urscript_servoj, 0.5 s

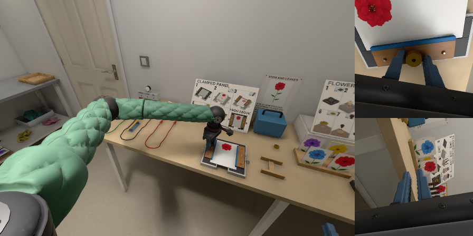R joints -31 32 0 130 131 17 -14, 557 -366 26, 100 6 -1, 1 0 100, 12. L joints 75 39 -89 102 77 -84 136, 756 123 49, 0 0 -100, -95 31 0, 36. Torso joints 708. Base. Head 25 35. Camera 139 36 664, 74 35 -58, 42 -91 0
servoj([-0.5373, 0.5659, 0.0019, 2.2665, 2.2863, 0.3013, -0.2454]) # right
rq_move(227) # right
servoj([1.3117, 0.6785, -1.5618, 1.7814, 1.3395, -1.4589, 2.3714]) # left
rq_move(171) # left
set_torso([0.708])
set_base([0.000, 0.000, 0.0000])
set_head([0.4373, 0.6121])

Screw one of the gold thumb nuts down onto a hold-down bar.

servoj([1.3208, 0.6783, -1.5751, 1.7855, 1.3360, -1.4532, 2.3157]) # left
rq_move(209) # left
set_base([0.000, 0.000, 0.0001])
